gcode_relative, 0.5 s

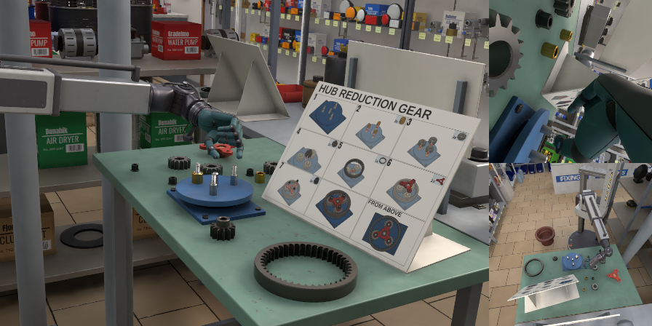R 709 312 86, 26 -87 -41, 96 27 3, 18, tips 15 20 121, 15 74 123, 7 33 74, -8 29 69, -17 31 61. Base. Camera 982 -986 480, -17 94 -30, 98 19 5

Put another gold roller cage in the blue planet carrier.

G91 G1 X58.0 Y69.7 Z-13.2 A6.5 B3.1 C6.6 S22.0
M100 (middle) 0.1 0.8 4.1
M100 (ring) -0.2 1.6 5.7
M100 (little) -0.4 0.9 5.4
